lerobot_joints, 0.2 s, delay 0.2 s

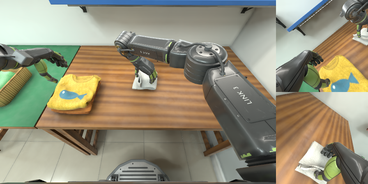R joints 91 -4 -101 52 -101 107 -27, 558 -32 41, 10 10 -99, -13 -99 -11, 61, tips 15 9 124, 21 85 125, 4 85 125, -13 85 122, -28 87 109. L joints 130 85 -119 126 76 -55 38, 447 311 172, 16 -10 -98, -97 17 -18, 61, tips 15 -9 124, 21 -85 126, 4 -85 125, -12 -84 122, -28 -87 109. Torso joints 305. Base. Head 0 52. Camera 98 3 487, 62 0 -78, 0 -100 0
{"right_j1.pos": 90.8, "right_j2.pos": -4.0, "right_j3.pos": -100.7, "right_j4.pos": 52.2, "right_j5.pos": -100.6, "right_j6.pos": 107.3, "right_j7.pos": -26.7, "right_grip.pos": 63, "right_thumb_x.pos": 15.2, "right_thumb_y.pos": 9.4, "right_thumb_z.pos": 124.0, "right_index_x.pos": 20.7, "right_index_y.pos": 85.0, "right_index_z.pos": 124.9, "right_middle_x.pos": 3.7, "right_middle_y.pos": 84.8, "right_middle_z.pos": 125.2, "right_ring_x.pos": -12.7, "right_ring_y.pos": 84.5, "right_ring_z.pos": 121.8, "right_little_x.pos": -27.7, "right_little_y.pos": 87.0, "right_little_z.pos": 109.1, "left_j1.pos": 130.3, "left_j2.pos": 85.0, "left_j3.pos": -119.0, "left_j4.pos": 125.5, "left_j5.pos": 76.0, "left_j6.pos": -54.9, "left_j7.pos": 37.6, "left_grip.pos": 63, "left_thumb_x.pos": 15.4, "left_thumb_y.pos": -9.1, "left_thumb_z.pos": 124.1, "left_index_x.pos": 20.8, "left_index_y.pos": -84.8, "left_index_z.pos": 125.7, "left_middle_x.pos": 3.9, "left_middle_y.pos": -84.7, "left_middle_z.pos": 124.7, "left_ring_x.pos": -12.2, "left_ring_y.pos": -84.4, "left_ring_z.pos": 121.8, "left_little_x.pos": -27.8, "left_little_y.pos": -86.8, "left_little_z.pos": 108.8, "t1.pos": 305.2, "forward.pos": 0.0, "left.pos": 0.0, "turn_left.pos": 0.0, "pan.pos": -0.1, "tilt.pos": 51.5}

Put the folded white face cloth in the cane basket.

{"right_j1.pos": 90.8, "right_j2.pos": -5.3, "right_j3.pos": -100.7, "right_j4.pos": 50.4, "right_j5.pos": -100.5, "right_j6.pos": 107.4, "right_j7.pos": -27.3, "right_grip.pos": 63, "right_thumb_x.pos": 15.2, "right_thumb_y.pos": 8.9, "right_thumb_z.pos": 123.8, "right_index_x.pos": 20.6, "right_index_y.pos": 84.8, "right_index_z.pos": 124.9, "right_middle_x.pos": 3.7, "right_middle_y.pos": 84.8, "right_middle_z.pos": 125.2, "right_ring_x.pos": -12.8, "right_ring_y.pos": 84.4, "right_ring_z.pos": 121.8, "right_little_x.pos": -28.0, "right_little_y.pos": 86.1, "right_little_z.pos": 109.2, "left_j1.pos": 130.3, "left_j2.pos": 85.0, "left_j3.pos": -119.0, "left_j4.pos": 125.5, "left_j5.pos": 76.0, "left_j6.pos": -54.9, "left_j7.pos": 37.6, "left_grip.pos": 63, "left_thumb_x.pos": 15.4, "left_thumb_y.pos": -9.2, "left_thumb_z.pos": 124.1, "left_index_x.pos": 21.0, "left_index_y.pos": -85.3, "left_index_z.pos": 125.4, "left_middle_x.pos": 4.0, "left_middle_y.pos": -84.8, "left_middle_z.pos": 124.7, "left_ring_x.pos": -12.2, "left_ring_y.pos": -84.6, "left_ring_z.pos": 121.8, "left_little_x.pos": -27.8, "left_little_y.pos": -86.8, "left_little_z.pos": 108.8, "t1.pos": 305.2, "forward.pos": 0.2, "left.pos": 0.0, "turn_left.pos": 0.0, "pan.pos": 0.1, "tilt.pos": 51.5}
